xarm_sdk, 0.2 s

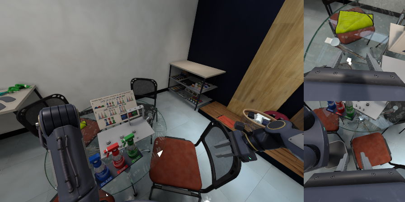R 348 -256 305, 13 57 -81, 98 -21 1, 35. L 431 628 102, 44 50 -74, 75 -66 0, 70. Base. Camera 59 12 759, 81 11 -57, 13 -99 0
right.set_servo_cartesian([348.4, -256.2, 305.3, 179.6, -35.9, 77.9])
right.set_gripper_position(271)
left.set_servo_cartesian([430.7, 628.4, 101.5, -179.8, -41.9, 48.8])
left.set_gripper_position(537)
base.move(0.0, 0.0, 0.0)

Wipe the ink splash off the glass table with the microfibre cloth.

right.set_servo_cartesian([348.4, -256.4, 305.2, 179.6, -35.9, 77.9])
left.set_servo_cartesian([429.0, 629.7, 101.6, -180.0, -42.0, 49.1])
base.move(0.0, 0.0, -0.1)
